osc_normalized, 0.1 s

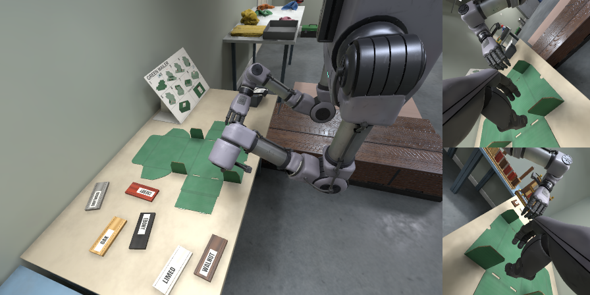R 364 -110 115, 28 14 -95, -1 99 15, 41, tips 15 18 124, 23 74 125, 5 74 125, -13 74 122, -34 76 109. L 367 119 115, 28 -11 -95, 1 99 -12, 40, tips 15 -19 125, 23 -74 126, 5 -74 125, -13 -75 122, -34 -74 109. Base. Camera 199 642 714, 23 -69 -68, -97 -25 -7

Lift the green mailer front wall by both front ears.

[-0.003, -0.003, -0.072, 0.000, 0.000, 0.000, 0.20, 0.001, -0.008, 0.000, 0.000, 0.000, 0.000, 0.000, 0.000, 0.000, 0.000, 0.000, 0.000, 0.000, 0.000, 0.000, -0.002, -0.004, -0.071, 0.000, 0.000, 0.000, 0.25, -0.006, 0.033, 0.006, 0.000, -0.010, 0.006, 0.000, 0.000, 0.000, 0.000, 0.000, 0.000, 0.000, 0.000, 0.000, 0.000, 0.000, 0.000]
